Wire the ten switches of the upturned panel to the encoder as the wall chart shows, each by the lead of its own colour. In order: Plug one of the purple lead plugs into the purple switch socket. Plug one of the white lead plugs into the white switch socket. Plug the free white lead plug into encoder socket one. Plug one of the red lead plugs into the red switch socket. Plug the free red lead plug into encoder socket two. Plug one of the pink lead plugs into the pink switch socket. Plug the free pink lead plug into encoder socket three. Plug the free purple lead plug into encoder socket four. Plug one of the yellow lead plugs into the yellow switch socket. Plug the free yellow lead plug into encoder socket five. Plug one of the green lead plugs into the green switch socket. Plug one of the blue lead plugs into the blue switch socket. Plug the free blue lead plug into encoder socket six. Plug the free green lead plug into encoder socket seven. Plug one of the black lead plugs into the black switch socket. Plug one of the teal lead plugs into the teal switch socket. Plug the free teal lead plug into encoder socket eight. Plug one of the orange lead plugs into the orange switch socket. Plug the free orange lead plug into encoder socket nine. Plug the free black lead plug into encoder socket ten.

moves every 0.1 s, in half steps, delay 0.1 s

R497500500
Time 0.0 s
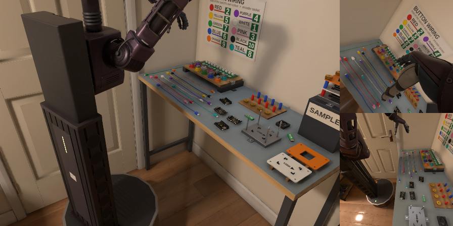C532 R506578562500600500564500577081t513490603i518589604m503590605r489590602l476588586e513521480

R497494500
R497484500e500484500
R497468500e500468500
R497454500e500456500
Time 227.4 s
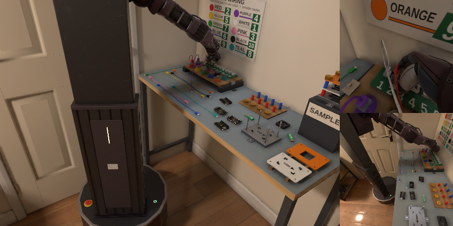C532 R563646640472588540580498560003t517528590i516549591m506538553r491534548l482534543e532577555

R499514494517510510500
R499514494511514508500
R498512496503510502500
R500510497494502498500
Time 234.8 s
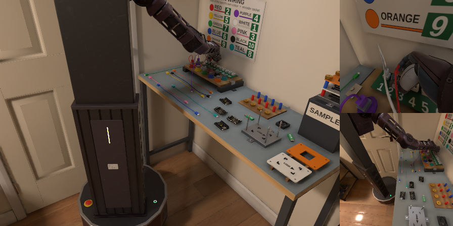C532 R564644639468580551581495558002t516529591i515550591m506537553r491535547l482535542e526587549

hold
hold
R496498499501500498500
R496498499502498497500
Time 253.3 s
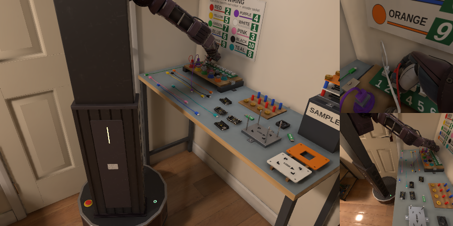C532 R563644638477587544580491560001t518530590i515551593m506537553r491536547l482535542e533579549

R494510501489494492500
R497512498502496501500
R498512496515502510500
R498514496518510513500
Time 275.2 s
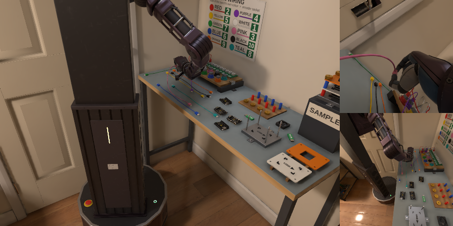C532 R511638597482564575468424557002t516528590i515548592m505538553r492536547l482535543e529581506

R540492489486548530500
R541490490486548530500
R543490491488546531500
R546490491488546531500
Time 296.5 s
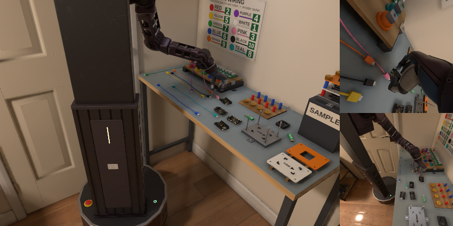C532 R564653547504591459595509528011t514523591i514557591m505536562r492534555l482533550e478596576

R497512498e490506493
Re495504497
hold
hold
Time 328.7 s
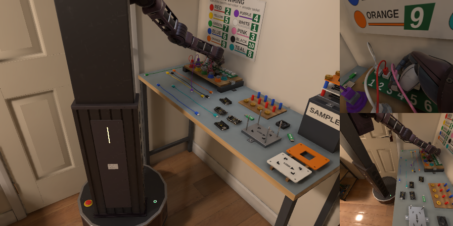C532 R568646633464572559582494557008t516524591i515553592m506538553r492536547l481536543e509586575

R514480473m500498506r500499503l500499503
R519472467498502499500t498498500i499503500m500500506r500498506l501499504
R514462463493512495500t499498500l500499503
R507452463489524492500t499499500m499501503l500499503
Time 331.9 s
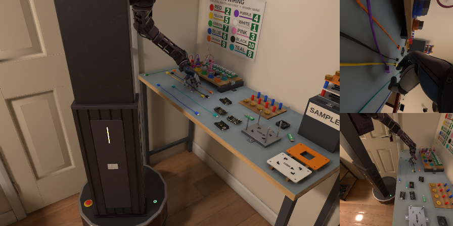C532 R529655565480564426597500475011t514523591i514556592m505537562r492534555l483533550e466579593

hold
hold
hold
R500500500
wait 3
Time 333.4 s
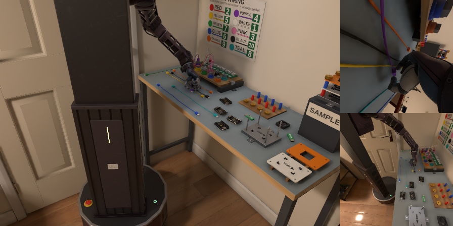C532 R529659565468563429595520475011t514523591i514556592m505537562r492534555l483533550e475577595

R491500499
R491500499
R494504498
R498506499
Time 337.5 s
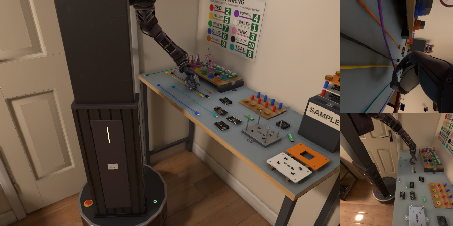C532 R531655564481566427596498473003t513527591i515548593m505538553r491536547l482535543e471575596

R572440475522512462500
R575450474527512455500
R569458478527508451500
R563466483526504450500e499516492
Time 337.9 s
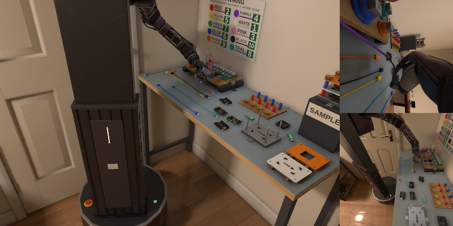C532 R545643560493579439591481464003t513527591i516548593m505538553r491536547l482535542e474569600

R556472486526500450500e496522488
R549478490525496451500e483536478
R542482493523492450500e469556464
R538486495521488449500e460572450
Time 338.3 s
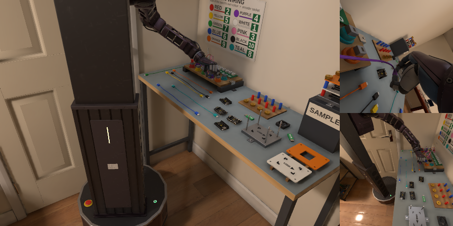C532 R558638558521587455580458458003t513527591i516548593m505538553r491536547l482535542e473573597

R534488497521484449500e457582433
R530490502521482449500e458588417
R528490505520480451500e466586400
R525492510516474453500e476584385
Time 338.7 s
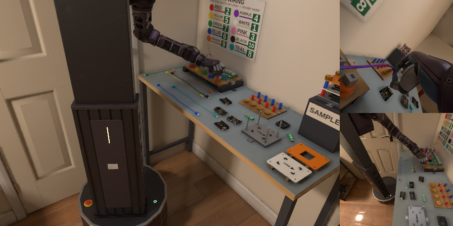C532 R566635559554579471566439457003t513527591i516548593m505538553r491536547l482535542e465588585

R524492512515470454500
R523494519513464458500
R522494528512460462500e524562358
R521496537508454471500e538548360
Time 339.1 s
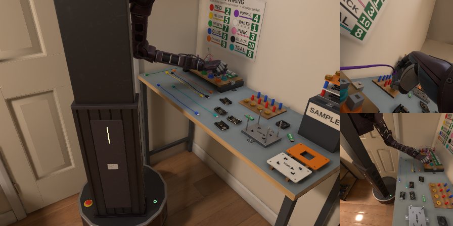C532 R573632562579560492553425461003t513528591i516548593m505538553r491536547l482535542e462603562

R520496544504448481500e550532371
R517496552501446496500e551518397
R514496559498446506500e548508421
R510494566497448518500e533502464
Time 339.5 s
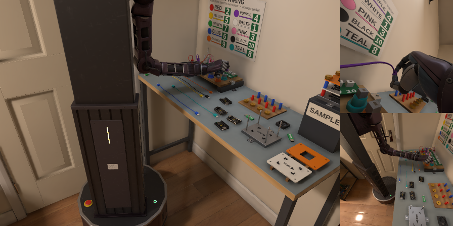C532 R577632572584549522554419475003t513528591i516548593m505538553r491536547l482535542e471611537

R509496567494450525500e519498511
R509492567494452530500
R508494569494456533500e511490589
R504496567496460537500e524486591
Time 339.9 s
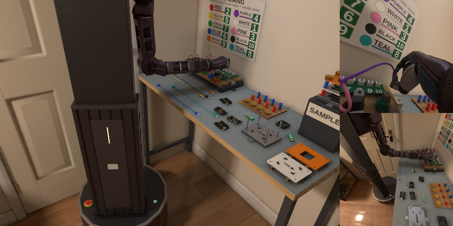C532 R578632586563562547571429499002t513528591i516548593m505538553r491536547l482535542e475610537

R503502566494462543500e541482578
R502504563495464545500
R501504562495466545500
R499506563496468547500
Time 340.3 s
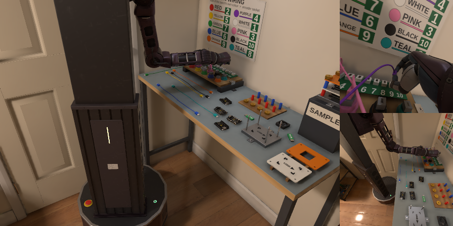C532 R578633600529577557584451522002t513528591i516548593m505538553r491536547l482535542e482607553

R498508565496470547500
R497512564498472548500
R494514560498474545500
R493516551498478538500
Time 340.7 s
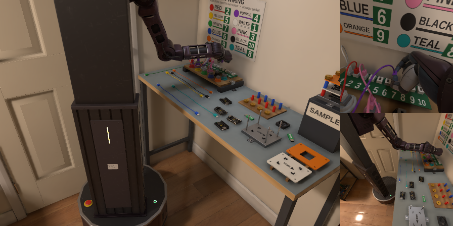C532 R577635613491581558589481541002t513528591i516548593m505538553r491536547l482535542e497601560

R490518545498484530500
R489522536499492519500
R488522528500496507500
R491514516
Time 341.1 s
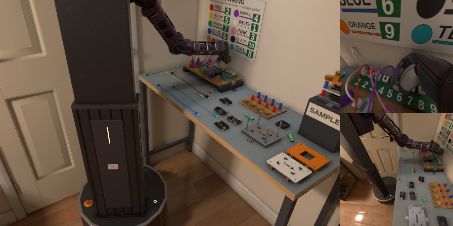C532 R575639622466577555586501552002t513528591i516548593m505538553r491536547l482535542e508594564

hold
hold
R498500499
hold
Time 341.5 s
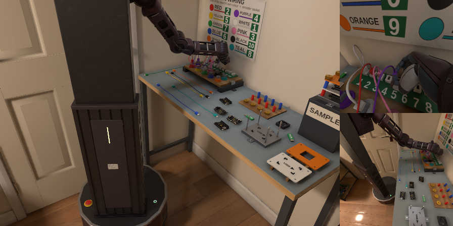C532 R574641624466577555585501552003t513528591i516548593m505538553r491536547l482535542e509594564

hold
hold
R496502502497508500500
R493506507496512502500
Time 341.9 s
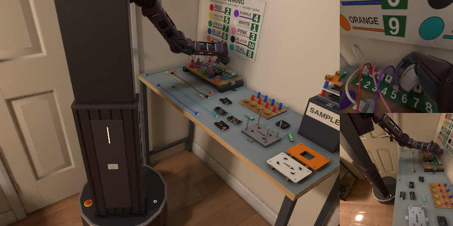C532 R574642624466577555585501552003t513528591i516548593m505538553r491536547l482535542e509594564

R488506514496512502500
R487500515496510502500
R488500514
R491500509
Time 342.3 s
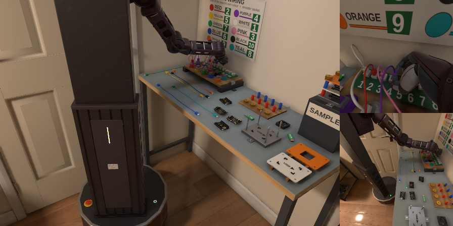C532 R572643627469578555589504545003t513528591i516548593m505538553r491536547l482535542e505594566

R495500504
hold
R497498500
hold
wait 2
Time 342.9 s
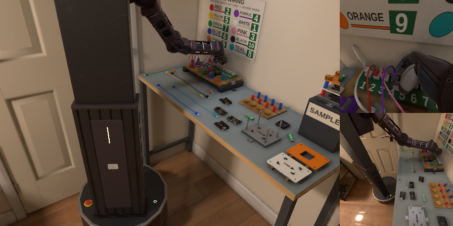C532 R572643628469578555589504545003t513528591i516548593m505538553r491536547l482535542e504594567

R497502498505500503500
R498506496508500506500
R500506497
R498506499502496501500
R497506500498490499500
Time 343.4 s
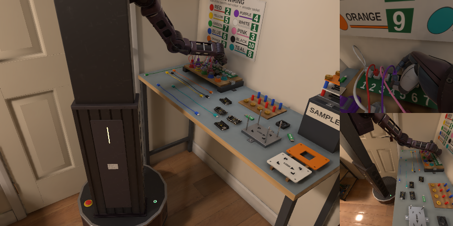C532 R571644628467575558589505545003t514528591i516548593m505538553r491536547l482535542e506594567

R497508500497488498500
R497508500497488498500
R497508500497490498500
R496508502495494497500
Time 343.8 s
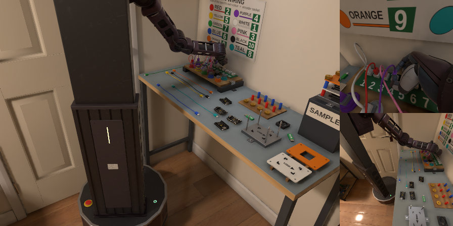C532 R572644628464576555586504551003t514527591i516548593m505538553r491536547l482535542e509592566

R496508502495500497500
hold
hold
R493508503498504496500
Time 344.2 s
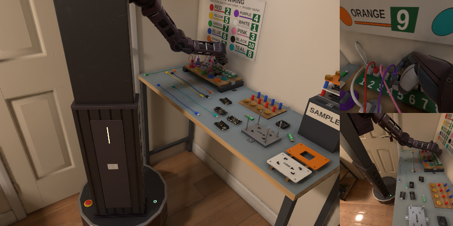C532 R572644628465578552585503552003t515527590i516548593m505538553r491536547l482535542e509592566

R493508503494506491500
R492506504489504485500
R492506504483498483500
R492506504482494485500
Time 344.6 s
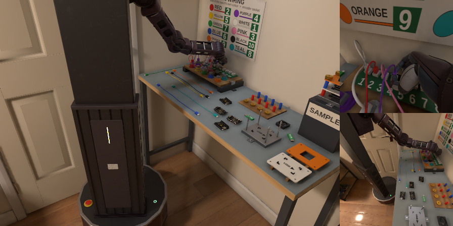C532 R572644628471581551587500549003t515527590i516548593m505538553r491536547l482535542e506594567

R495508504489492492500
R496510502503496502500
R497510498515500510500
R498510496519508511500
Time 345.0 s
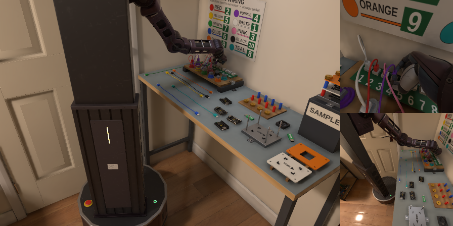C532 R571645628474586544585498553003t515527591i516548593m505538553r491536547l482535542e505594567

R497510498514514508500
R496510499503510502500
R496510502494502498500
R495508504492498497500
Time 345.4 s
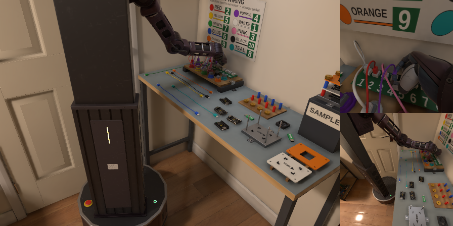C532 R571645628473580554588498547003t515527591i516548593m505538553r491536547l482535542e504595566

hold
hold
R494508501500496500500
R494508501500494497500
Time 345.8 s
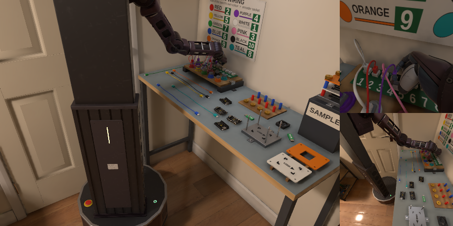C532 R571645628474582552588498547003t515527590i516548593m505538553r491536547l482535542e504595567

R495508504493490493500
R494508505485488490500
R494510505485488490500
R495510504490488493500
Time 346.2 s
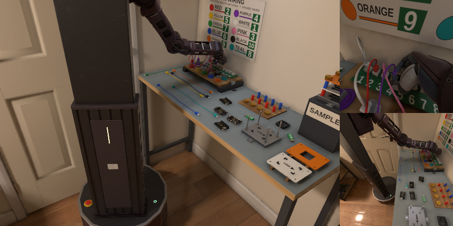C532 R571645628475585547585496552003t515527591i516548593m505538553r491536547l482535542e505595566

R497510500503494502500
R498512499514500512500
R497512498517510514500
R497510498515514510500
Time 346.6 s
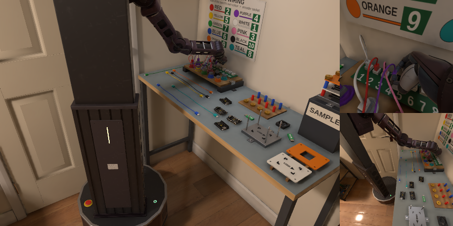C532 R571645628473584547583496556003t516527591i516548593m505538553r491536547l482535542e507594566

R496506499503510502500
R493506503495502497500
R495506504493498495500
hold
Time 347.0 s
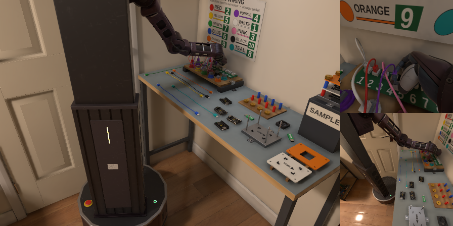C532 R571646628473581552586497550003t515527591i516548593m505538553r491536547l482535542e505595565

hold
R494508501500500503500
R494508501502498504500
R494510501
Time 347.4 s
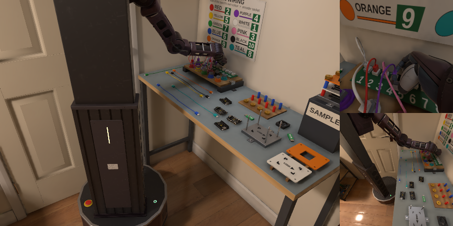C532 R571646628473581552586497550003t515527591i516548593m505538553r491536547l482535542e505595566

hold
R494512501t500519489
hold
hold
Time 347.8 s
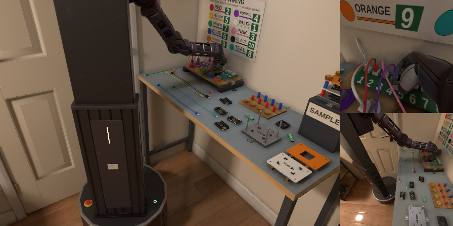C532 R571646628472581552586496551003t515527591i516548593m505538553r491536547l482535542e506594565

hold
R494514501
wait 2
R494510501498498503500
R496508502498496506500
R496510502497494505500
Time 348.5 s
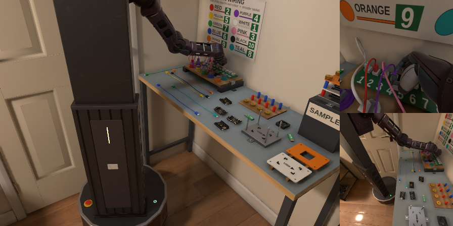C532 R571646628471581552586498551003t515527591i516548592m505538553r491536547l482535542e507594565

R496510502496496502500
R496510502496498502500
R494512501
hold
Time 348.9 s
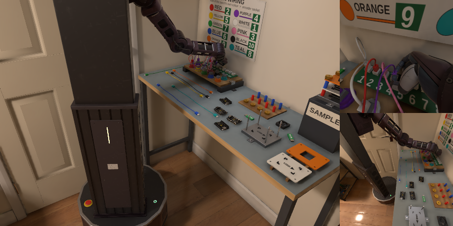C532 R572646628469581550585500553003t515527591i516547592m505538553r491536547l482535542e509593565

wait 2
R496506499t499511495i501490494
R498500499500500500500t500499500i500499500
R498498499t500498500i500502500
Rt500496500i500504500
Rt500497500
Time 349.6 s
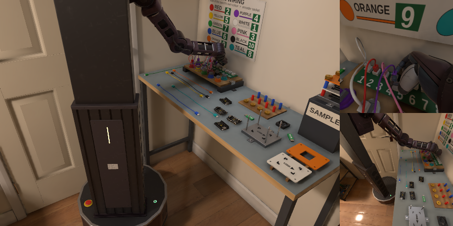C532 R572646628469581550585500553005t515525591i515548592m505538553r491536547l482535542e508593565

R500498497
R503494492t500502500i500503500m500499503r500500501l500499503
R508490486t500501500i500504500m500499506r500498505
R515480476t500501500m500499507r500499504l501498505
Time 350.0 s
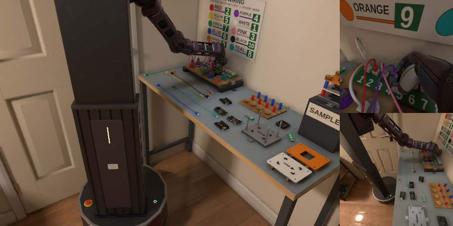C532 R572645627468581550585500553009t515522591i515552592m505537553r491536547l482535543e508594565

R519472467501500498500t500499500i499503500m500500505l500499502
R513460460501502491500i499503499m500500504r500498503l501498503
R502452455501502478500i499503499r500498503
R489442450500502466500r500499503l501499502
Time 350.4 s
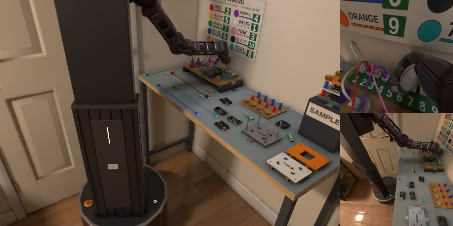C532 R575640621471581550585498553010t515523591i515555592m505536560r491534552l482533547e508595562

R480436445500502456500
R473432444497500449500l500500501
R468434448494498447500r500501501
R464438457492492445500l500501501
